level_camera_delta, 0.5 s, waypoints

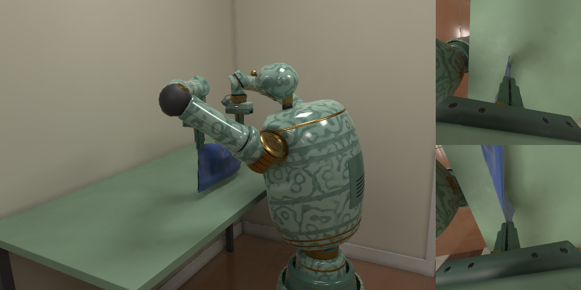R 79 346 1634, 0 100 1, -85 0 52, 2. L -81 344 1377, 0 100 0, -85 0 52, 2. Base. Camera 548, -1 24 97, 100 5 0

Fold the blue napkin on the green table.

R514486492500500500498 L514487491500500499498 B500500500
